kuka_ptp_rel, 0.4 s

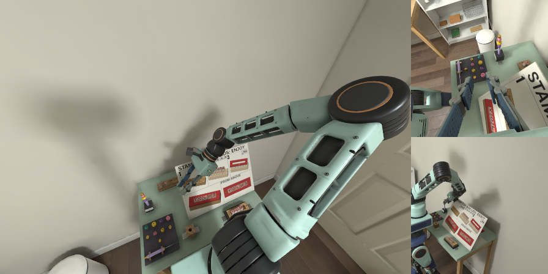R joints -96 -45 -105 136 -4 41 81, 333 63 243, -1 66 -75, 100 2 0, 30. Torso joints 439. Camera -2 101 786, 71 -31 -63, -40 -92 0

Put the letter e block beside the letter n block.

PTP_REL {A1 -17.16, A2 0.45, A3 -2.47, A4 -9.61, A5 3.28, A6 -1.36, A7 7.46}
